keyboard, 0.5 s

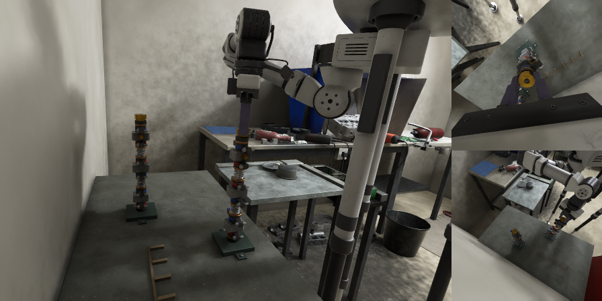R 49 93 582, 0 100 0, -5 0 -100, 31. Base. Camera 1167, 2 25 97, 100 -8 0

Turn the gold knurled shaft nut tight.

> e57 x8
